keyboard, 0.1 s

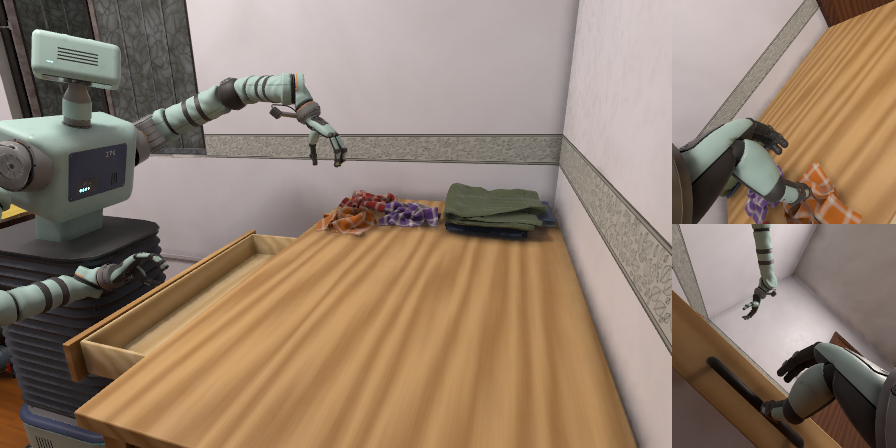R -439 420 939, 91 37 -20, 36 -93 -8, 37, tips 13 14 104, 17 63 105, 4 64 105. L -33 186 1063, 0 100 -1, -86 0 52, 52, tips 12 -7 104, 17 -72 105, 3 -71 105. Base. Camera 1160, -1 31 95, 100 4 0

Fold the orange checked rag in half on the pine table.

R> d4 r18 j1 x2
